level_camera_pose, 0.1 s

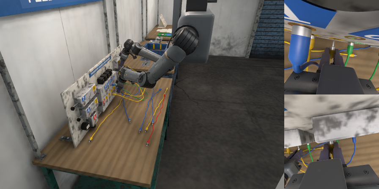R -191 592 1578, -37 91 21, 22 -14 97, 14. L -211 762 1410, -34 91 25, 22 -18 96, 14. Base. Camera 871, -1 49 87, 100 2 0
R452648644463591521522486597014 L447690602466591525522482596014 B500500500

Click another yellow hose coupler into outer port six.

R452647644463591521522486597026 L446690602466591525523482596000
